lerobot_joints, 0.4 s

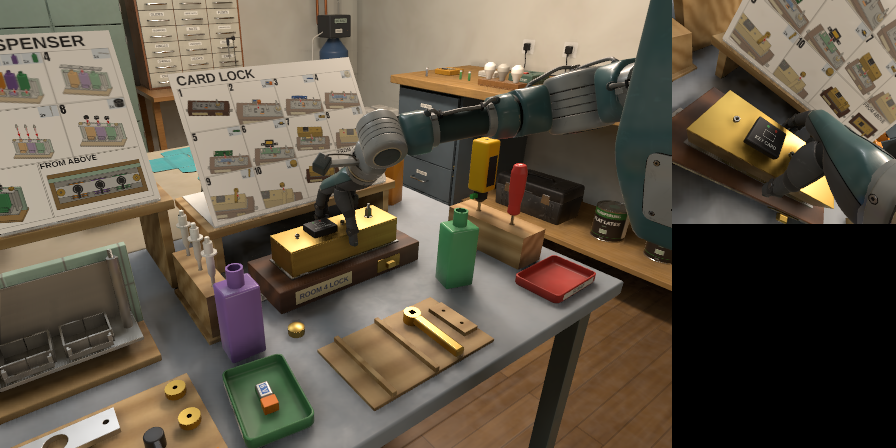R joints 69 15 -90 83 35 -69 74, 608 78 893, 0 1 -100, 100 7 0, 89, tips 15 -5 124, 24 99 126, 6 98 125, -10 40 66, -21 39 60. Torso joints 754. Camera -85 472 1288, 78 -44 -44, -50 -87 -1
{"j1.pos": 69.3, "j2.pos": 15.0, "j3.pos": -89.9, "j4.pos": 83.0, "j5.pos": 34.7, "j6.pos": -68.9, "j7.pos": 74.3, "grip.pos": 93, "thumb_x.pos": 15.5, "thumb_y.pos": -5.4, "thumb_z.pos": 124.4, "index_x.pos": 24.0, "index_y.pos": 99.2, "index_z.pos": 125.7, "middle_x.pos": 5.9, "middle_y.pos": 98.5, "middle_z.pos": 125.1, "ring_x.pos": -9.7, "ring_y.pos": 39.8, "ring_z.pos": 65.9, "little_x.pos": -21.5, "little_y.pos": 38.9, "little_z.pos": 59.6, "t1.pos": 754.3}

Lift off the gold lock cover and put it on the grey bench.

{"j1.pos": 69.3, "j2.pos": 14.8, "j3.pos": -89.8, "j4.pos": 83.0, "j5.pos": 34.7, "j6.pos": -69.0, "j7.pos": 74.4, "grip.pos": 77, "thumb_x.pos": 14.6, "thumb_y.pos": 3.3, "thumb_z.pos": 124.5, "index_x.pos": 23.9, "index_y.pos": 92.6, "index_z.pos": 125.8, "middle_x.pos": 5.8, "middle_y.pos": 89.5, "middle_z.pos": 125.6, "ring_x.pos": -9.8, "ring_y.pos": 39.8, "ring_z.pos": 65.8, "little_x.pos": -21.3, "little_y.pos": 38.9, "little_z.pos": 59.6, "t1.pos": 754.3}
